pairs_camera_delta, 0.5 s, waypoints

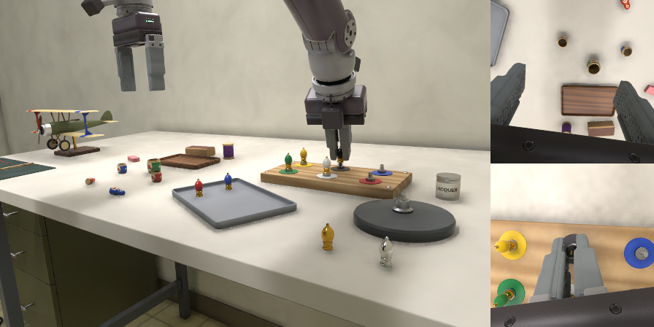R 175 -23 701, 22 78 59, 92 4 -40, 11. L -196 -150 723, 4 98 21, -71 -12 70, 94. Camera 188, -4 -98 -21

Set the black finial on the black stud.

R: position x=+0 y=+0 z=+0 rotation rx=-4.0 ry=-12.6 rz=-9.5 grip=+14 | L: position x=-1 y=+0 z=+0 rotation rx=+0.1 ry=+0.0 rz=-0.1
